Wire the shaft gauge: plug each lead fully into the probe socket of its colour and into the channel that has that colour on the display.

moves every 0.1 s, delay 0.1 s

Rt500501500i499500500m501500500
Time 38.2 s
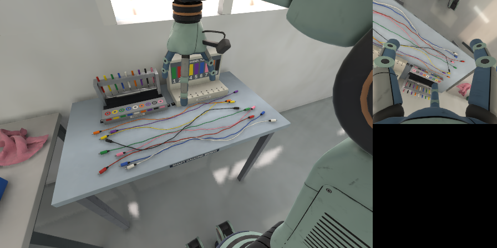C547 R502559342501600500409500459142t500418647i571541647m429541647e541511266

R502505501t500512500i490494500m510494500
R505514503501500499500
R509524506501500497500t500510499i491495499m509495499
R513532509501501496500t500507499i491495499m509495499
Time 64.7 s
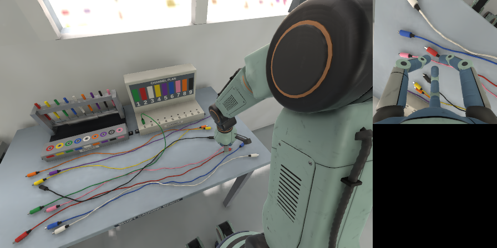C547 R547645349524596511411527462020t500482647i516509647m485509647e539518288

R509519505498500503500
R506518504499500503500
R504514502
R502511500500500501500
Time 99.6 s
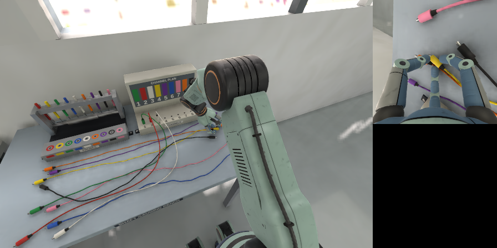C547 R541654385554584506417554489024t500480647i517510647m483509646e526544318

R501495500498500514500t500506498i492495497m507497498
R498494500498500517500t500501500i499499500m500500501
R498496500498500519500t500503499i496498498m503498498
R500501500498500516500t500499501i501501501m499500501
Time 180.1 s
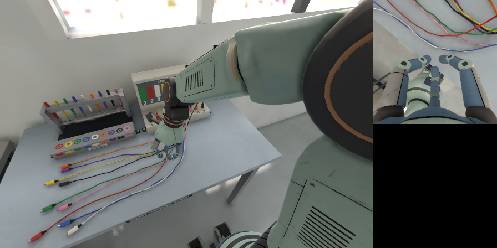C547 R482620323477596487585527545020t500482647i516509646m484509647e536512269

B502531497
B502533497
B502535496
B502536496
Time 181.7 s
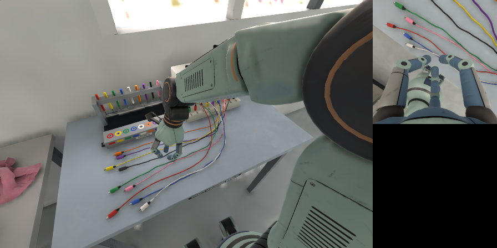C547 R482620323477596487585526545020t500482647i516509646m484509647e536512270

B501529497
B501526497
B502523498
B502520498
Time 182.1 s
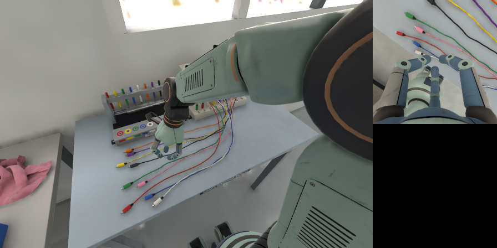C547 R482620323477596487585526545020t500482647i516509646m484509647e537512270

B501516498
B500513499
B500510499
B500507499
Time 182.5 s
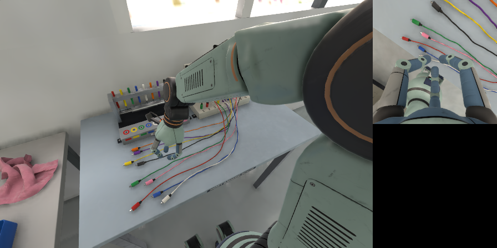C547 R482620323477596487585526545020t500482647i516509646m484509647e537512270

hold
hold
hold
hold
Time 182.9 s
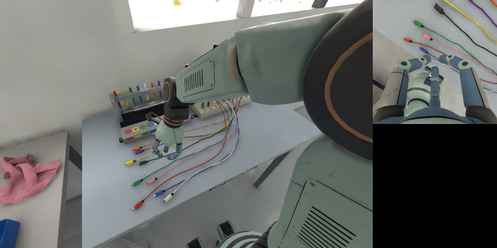C547 R482620323477596487585527545020t500482647i516509646m484509647e537512270

hold
R497507498
R493514496500499500500
R489522495
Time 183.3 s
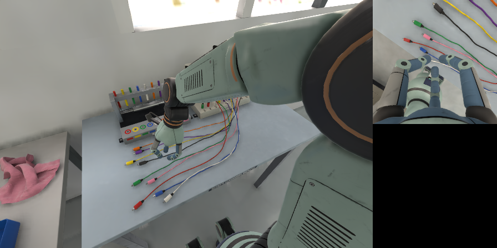C547 R481622322477596487585527545020t500482647i516509647m484509647e536513271

R487528493500499500500
R485532492500498500500
R485533492501498501500
R485531492501498501500
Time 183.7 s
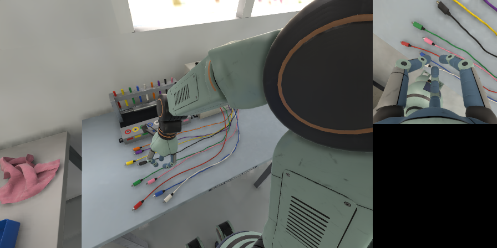C547 R475634319477596486584526548020t500482647i516509647m484509647e530516278

R488525493
R492517495500499500500
R495511497
R497505499
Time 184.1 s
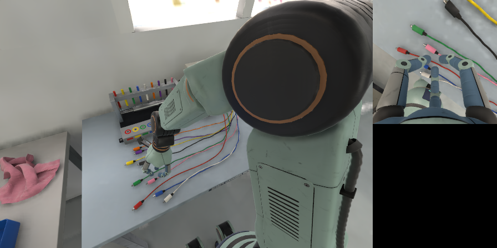C547 R471644316478596486583526549020t500482647i516509647m484509647e524519283

hold
hold
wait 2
R495508498500499500500
R490516496501499499500
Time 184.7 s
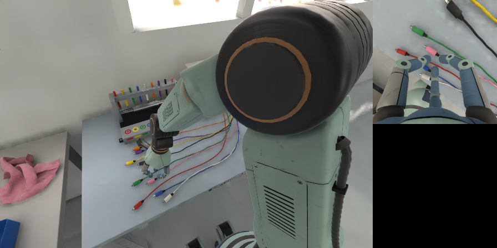C547 R470645316477596486583526550020t500482647i516509647m484509647e523520284

R490519495502499497500
R493518496502500497500
R496515498
R498511499
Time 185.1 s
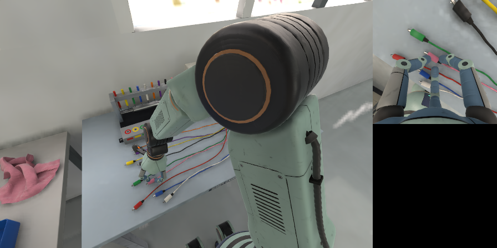C547 R467653314481597488583523551020t500482647i516509647m484509647e518523287

R498507498
R497507496
R496507495498499501500t500498501
R497508496496499505500i499500500
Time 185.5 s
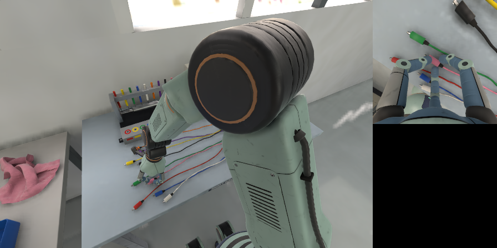C547 R465654314479597488583524551019t500484645i516509647m484509647e517524287

R499507499494500510500t500503499i495497498m505497498
R501506500492500513500t500504499i493496497m507496497
R502506501491500515500
R503506502490500516500
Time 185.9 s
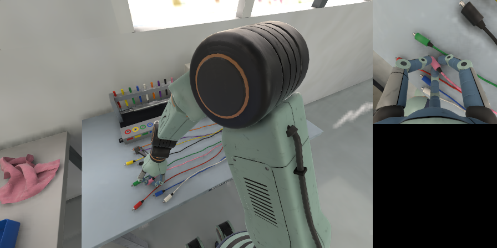C547 R464655313464591478577542548014t500485645i512507645m486508646e518526293

R502505502490500516500i498499499
R501505502491500515500i496498498m506497498
R500504501494500510500t500505498i495498497m507497497
Rt500506498i494497497m508497497
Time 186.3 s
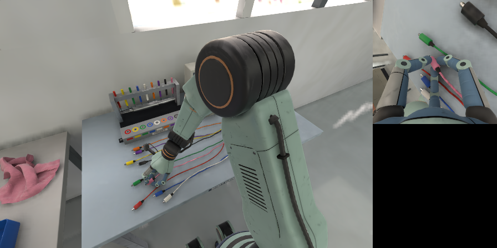C547 R465656313445577466565564540013t500484646i511505644m487506645e520531301

R499502500t500507497i493497497m509497496
hold
hold
R500491502502500498500
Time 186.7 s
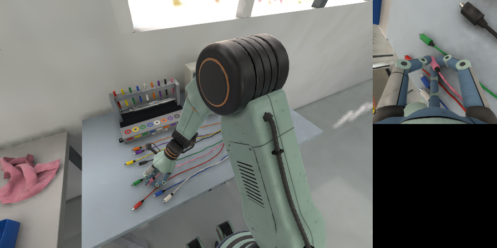C547 R465656313444576466564565539012t500484646i511505644m487505645e520531301

R501480504503499496500t500511495i489495494m513495494
R504470510505499493500t500511495i488494493m514493493
R508467519506498490500t500511495i487493492m515492492
R513469531508498488500t500512494i486493491m515491491
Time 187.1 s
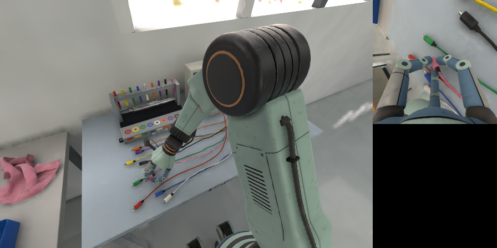C547 R466647317451582469569558544011t500486645i511505645m488507645e524523292

R517476540509497486500i485492490m516491490
R519482544510497485500t500513493i484492490m517490490
R520486545510497486500t500514493i483492490m518490489
R521488546511498486500
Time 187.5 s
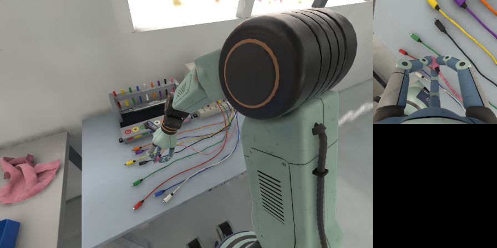C547 R474637334470593480577536553010t500486645i511505644m488506645e526522290

R522489546511498486500
R521489546511497486500
R521489546511497486500
R520489545511497486500
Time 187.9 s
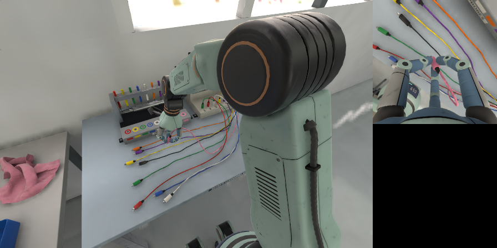C547 R484632355490599495579511560010t500486645i511505644m488507645e525524294

R520489546511497486500
R520491546511497486500
R519493547512497486500
R516496547512497487500
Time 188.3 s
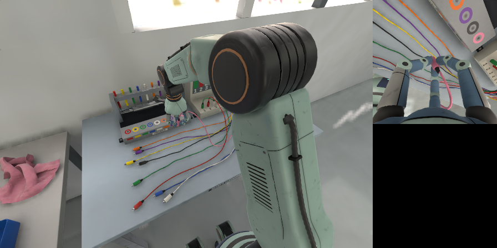C547 R494627376511599511576485563010t500486645i511505644m488507645e523529300

R512500547511497487500
R506506544510498489500
R499511536508498492500
R497511525505498494500
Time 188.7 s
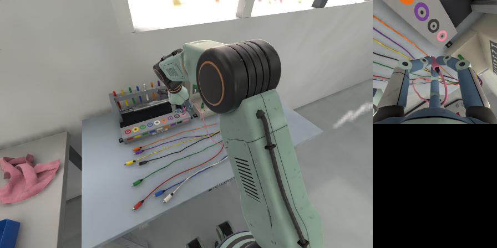C547 R498627395526593526570463561010t500486645i511505644m488507645e518537308

R498508515503499496500
R499505507
R499502502
hold
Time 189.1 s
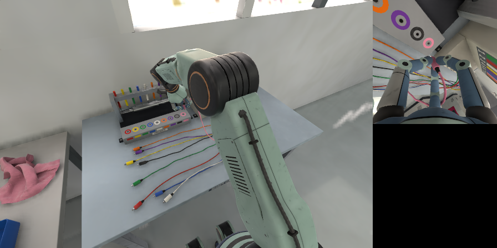C547 R498630402530591530567458560010t500486645i511505644m488507645e516541311

hold
hold
R500508502499499501500
R500515505498499501500
R500515505497500501500
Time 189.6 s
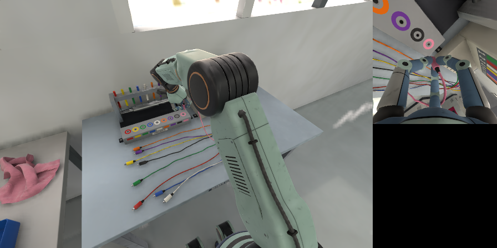C547 R498632402529591529567459562010t500486645i511505644m488507645e516543313

R500511503
R500505501499500501500
hold
hold
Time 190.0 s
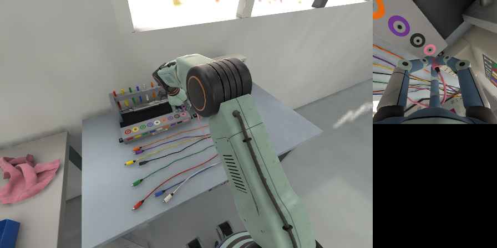C547 R498636403528592527568461562010t500486645i511505644m488507645e516545314

hold
hold
R497505503
R494510505500501501500
R496510504
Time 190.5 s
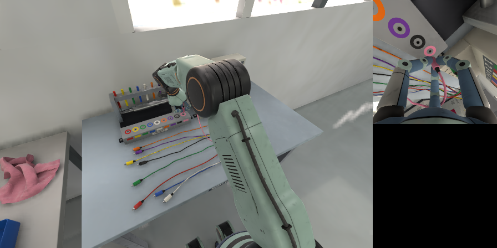C547 R496638404528592526568462562010t500486645i511505644m488507645e515547316

R500507501
R502506500
R502507500499499501500
R501508501497499504500
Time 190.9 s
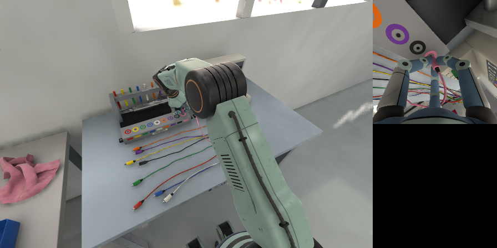C547 R497641405527593526569462562010t500486645i511505644m488507645e515548317

R501510501494500507500
R501512501491500509500t500514493i483491489m518489489
R501513501490500509500
R501512501493500507500
